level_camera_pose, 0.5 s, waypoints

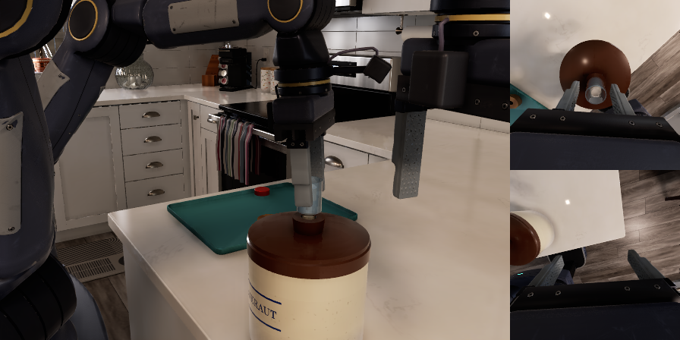R 153 125 332, -1 100 0, 37 0 -93, 110. L 70 190 566, 8 100 -3, -37 0 -93, 52. Base. Camera 400, 0 28 96, 100 0 0
R538531333499600500537500407110 L517547392508600497463500407052 B500500500

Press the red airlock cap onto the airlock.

L516536410509600499491500400049
